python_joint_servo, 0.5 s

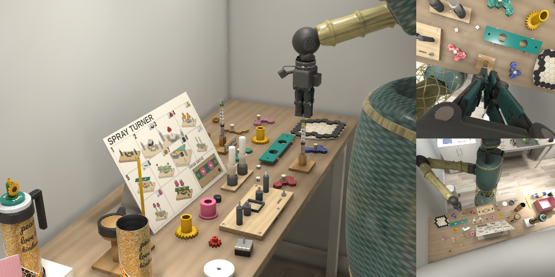R joints 131 46 54 118 -67 -75 -147, 636 -188 206, 0 -1 -100, 46 -89 1, 6. Torso joints 553. Base. Camera -673 1050 926, 76 -50 -41, -56 -83 -3
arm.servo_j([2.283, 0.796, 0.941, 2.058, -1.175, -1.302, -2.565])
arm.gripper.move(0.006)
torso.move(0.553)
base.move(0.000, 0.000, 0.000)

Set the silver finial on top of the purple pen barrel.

arm.servo_j([2.281, 0.795, 0.936, 2.060, -1.179, -1.295, -2.563])
arm.gripper.move(0.000)
base.move(0.000, 0.000, 0.001)
